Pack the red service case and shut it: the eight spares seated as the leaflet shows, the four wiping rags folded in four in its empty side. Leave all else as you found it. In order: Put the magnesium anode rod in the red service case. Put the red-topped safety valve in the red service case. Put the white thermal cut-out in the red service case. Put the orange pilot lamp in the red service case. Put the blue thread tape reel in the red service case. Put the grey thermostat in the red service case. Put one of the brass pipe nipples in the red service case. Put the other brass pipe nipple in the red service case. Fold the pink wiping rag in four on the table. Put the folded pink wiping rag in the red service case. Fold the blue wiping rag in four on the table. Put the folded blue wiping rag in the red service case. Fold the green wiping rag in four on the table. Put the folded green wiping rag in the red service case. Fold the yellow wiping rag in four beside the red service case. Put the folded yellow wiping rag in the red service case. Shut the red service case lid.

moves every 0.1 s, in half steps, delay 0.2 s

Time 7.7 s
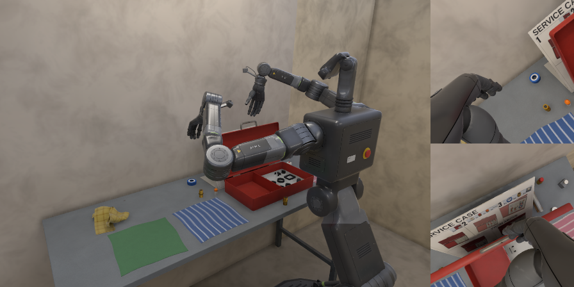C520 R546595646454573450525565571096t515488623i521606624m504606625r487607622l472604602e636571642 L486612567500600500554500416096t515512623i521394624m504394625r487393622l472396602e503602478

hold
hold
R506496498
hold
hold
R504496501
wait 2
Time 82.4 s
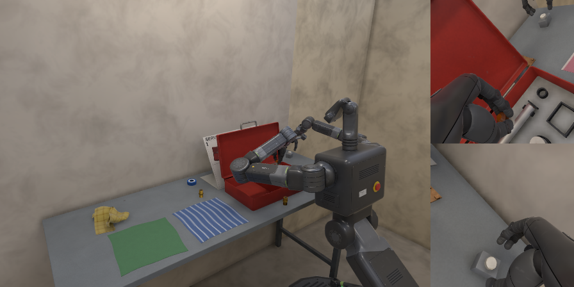C520 R628682723500600500426500567054t515512625i524581626m506582626r490541566l479539559e709649663 L588666632499600507521507403006t515466624i524451624m505439626r490457556l478458551e532651570

L499498498
Lt499493499i499502500m501507498
Lt499495499m501506498r500500501l500501501
Lt499493498i500501500r500501502
Lt499491498i500501500m499507497
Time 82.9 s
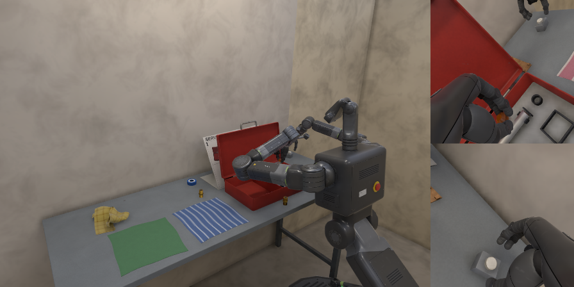C520 R628682723500600500426500567054t515512625i524581626m506582626r490541566l479539559e709649663 L593666634499600507521507403008t514467624i523449624m506439626r490457556l478458551e534650572

L499498496t500490497m499508496r499500500
Lr500499499
hold
L499498496i500501499l501499499
hold
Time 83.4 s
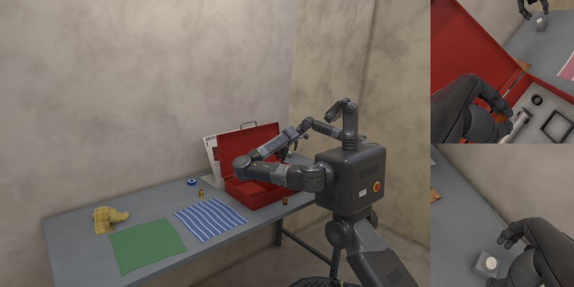C520 R628682723500600500426500567054t515512625i524581626m506582626r490541566l479539559e709649663 L593666634499600507521507403007t514466624i523450625m506439626r490457557l478459552e534650572

hold
L506504507501498502500
L513508515
L522514527498496501500
L526516532500496500500
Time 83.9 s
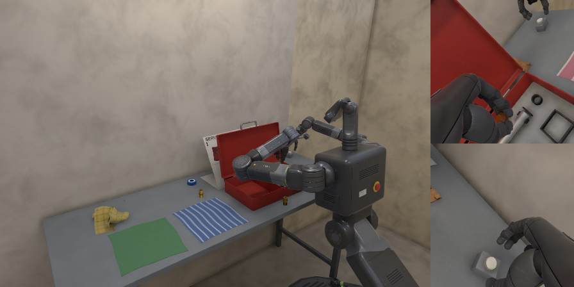C520 R628682723500600500426500567054t515512625i524581626m506582626r490541566l479539559e709649663 L593666634499600507521507403007t514466624i523450624m506439625r490457557l478458551e534650573

L529520535500494500500
L528520533500494500500
L524522531
L518526526500498500500
L513534523500498500500
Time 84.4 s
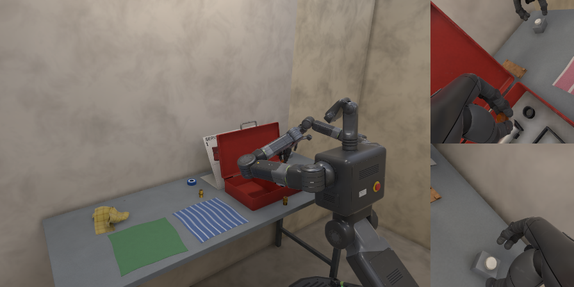C520 R628682723500600500426500567054t515512625i524581626m506582626r490541566l479539559e709649663 L599671643498600506526506404007t514466624i523450624m506439625r490457557l478458551e541652580

L509538518t501490497r500500499
L506532513
L502524508
hold
L499504498
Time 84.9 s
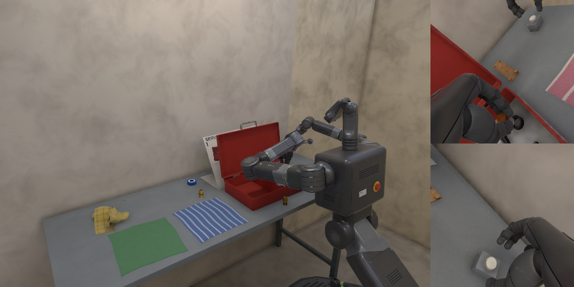C520 R628682723500600500426500567054t515512625i524581626m506582626r490541566l479539559e709649663 L603680649498600505527506404007t515466624i523450624m506439625r490457556l478458551e545656583

hold
Lm500509496
Lt501489497i499502500
hold
L499500498501500502500m499510496
L499504498
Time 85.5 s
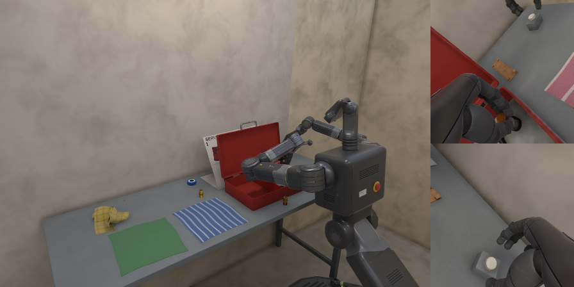C520 R628682723500600500426500567054t515512625i524581626m506582626r490541566l479539559e709649663 L603682650498600505527506404007t515466624i523450624m506439625r490457556l478458551e545657583

L501506498499500502500t500488496
L501506498
L499504498
L499506498i499502499
L499506498t500487496
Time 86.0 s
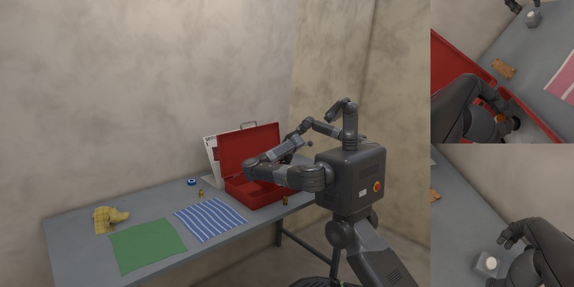C520 R628682723500600500426500567054t515512625i524581626m506582626r490541566l479539559e709649663 L603683650497600505527506404006t515466624i523451625m506439625r490457556l478458551e546657583

L499506496i499503499
L499506496
L499506496
L499506498e499498498
L499506498
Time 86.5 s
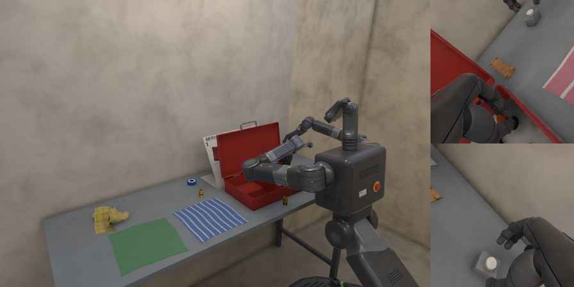C520 R628682723500600500426500567054t515512625i524581626m506582626r490541566l479539559e709649663 L603685650496600505527506404006t515466624i523451625m505439625r490457556l478458551e546659583

hold
L499502496
hold
hold
hold
